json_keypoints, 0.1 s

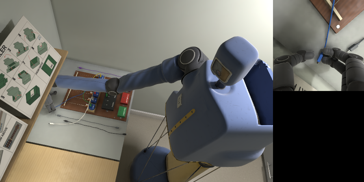R 959 -363 7, -1 0 -100, -52 85 0, 20, tips 0 -22 159, 15 20 160, -15 20 160. Base. Camera 511 478 1557, -13 -54 -83, -99 5 12
{"arm": {"points": [960.1, -363.4, 127.4, 969.5, -380.3, 7.3, 949.0, -346.5, 7.5], "thumb": [0.0, -22.0, 158.7], "index": [15.2, 20.4, 160.3], "middle": [-15.2, 19.7, 160.2]}, "base": [0.0, 0.0, 0.000]}

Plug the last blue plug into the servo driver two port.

{"arm": {"points": [961.5, -363.1, 124.2, 970.9, -379.8, 4.1, 950.7, -346.4, 4.2], "thumb": [0.0, -22.1, 158.6], "index": [15.2, 20.9, 159.7], "middle": [-15.2, 19.5, 160.2]}}
